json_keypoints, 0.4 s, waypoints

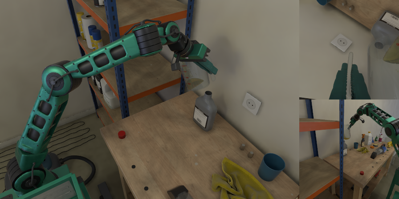R 102 -858 394, -19 -70 -69, 89 17 -43, 9. Camera -424 -280 924, 65 -35 -68, -50 -87 -2
{"arm": {"points": [125.1, -774.1, 476.6, 89.0, -860.6, 400.3, 114.7, -855.6, 387.9]}}

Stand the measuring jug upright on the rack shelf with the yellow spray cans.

{"arm": {"points": [179.6, -769.5, 453.6, 176.5, -849.7, 363.8, 195.8, -845.0, 361.2]}}
